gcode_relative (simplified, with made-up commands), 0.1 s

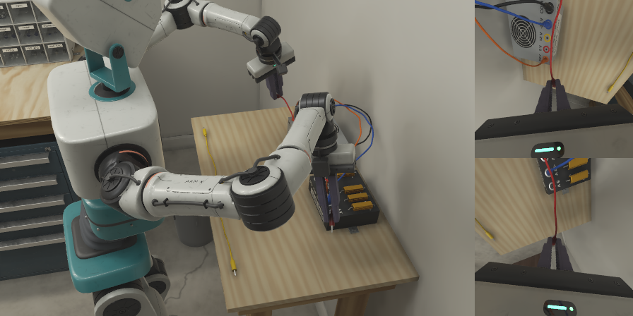R 464 -329 166, 8 -32 -94, 79 -56 26, 10. L 550 164 176, 27 25 -93, -95 -11 -30, 10. Base. Camera 20 -934 954, 26 71 -65, 94 -35 -1

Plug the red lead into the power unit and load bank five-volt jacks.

T1 G91 G1 X4.3 Y3.8 Z5.3 A2.1 B-2.5 C-2.0 S0.0
T2 G91 G1 X3.9 Y-1.3 Z5.6 A-2.9 B-1.4 C2.5 S0.0
